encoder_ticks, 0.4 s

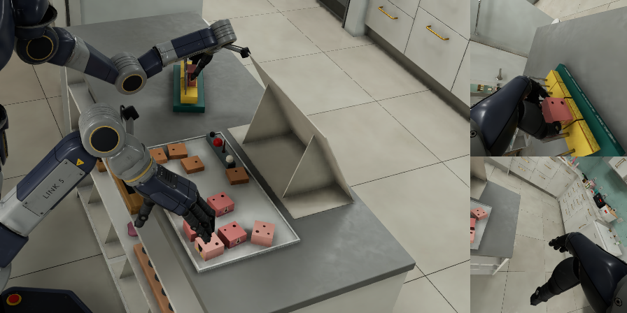R joints 71 90 -47 96 80 -98 20, 468 -363 361, 0 0 -100, 100 0 0, 96, tips 15 -12 123, 21 106 124, 4 106 125, -13 107 122, -28 104 102. L joints 34 60 -9 42 -36 -102 50, 467 591 97, -41 -3 -91, 8 -100 0, 31, tips 15 -14 125, 16 -75 125, 6 -44 71, -10 -40 63, -21 -39 57. Torso joints 612. Base. Camera 505 -1142 1151, 6 78 -63, 100 0 9
2857,3071,1510,3145,2953,930,2278,96,15,-12,123,21,106,124,4,106,125,-13,107,122,-28,104,102,2435,2729,1940,2526,1641,886,2614,31,15,-14,125,16,-75,125,6,-44,71,-10,-40,63,-21,-39,57,612,0,0,2048

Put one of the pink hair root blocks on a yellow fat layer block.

2858,3071,1510,3146,2953,930,2277,96,15,-12,123,21,106,124,4,106,125,-13,107,122,-28,104,102,2434,2758,1940,2536,1639,857,2589,15,16,-31,122,17,-58,122,6,-44,66,-10,-40,58,-21,-40,54,612,0,0,2048
